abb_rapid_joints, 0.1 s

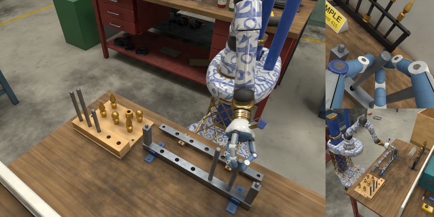R joints -7 34 16 124 8 -49 75, 637 202 169, 90 28 -33, 30 -95 3, 13, tips 0 -18 147, 10 7 144, -10 7 144. Torso joints 485. Base. Camera 1081 213 777, -61 -38 -69, -53 85 0
MoveAbsJ [-6.9,34.3,16.1,123.9,8.0,-49.1,75.3], vmax, fine, tool0;
g_MoveTo 12.7;
Set_thumb [0.0,-18.0,147.2];
Set_index [10.4,7.1,144.2];
Set_middle [-10.3,7.0,143.8];
Set_torso [485.1];
Set_base [0.0,0.0,0.0];

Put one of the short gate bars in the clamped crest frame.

MoveAbsJ [-6.8,34.6,16.1,124.5,7.7,-49.9,75.5], vmax, fine, tool0;
g_MoveTo 0.0;
Set_thumb [0.0,1.0,137.2];
Set_index [9.3,-4.0,140.8];
Set_middle [-10.0,-3.8,141.6];
Set_base [0.0,-0.1,0.0];
